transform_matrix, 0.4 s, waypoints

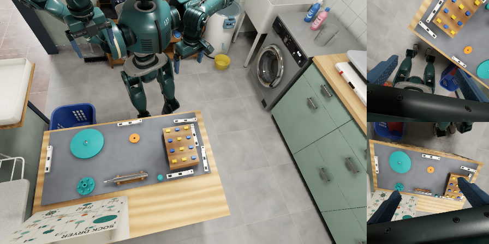R 259 -326 572, 0 0 -100, 0 100 0, 110. L 415 -20 463, 0 0 -100, 0 -100 0, 110. Base. Camera 880 -435 1070, -36 34 -87, 58 81 7
right matrix: -1.000 0.000 0.001 0.259 0.000 1.000 0.000 -0.326 -0.001 0.000 -1.000 0.572; gripper: 0.110
left matrix: 1.000 0.000 0.000 0.415 0.000 -1.000 0.000 -0.020 0.000 0.000 -1.000 0.463; gripper: 0.110
base: 0.000 0.000 0.000

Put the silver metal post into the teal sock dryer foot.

left matrix: 1.000 -0.001 -0.001 0.415 -0.001 -1.000 0.000 -0.021 -0.001 0.000 -1.000 0.463
base: 0.014 -0.010 0.003
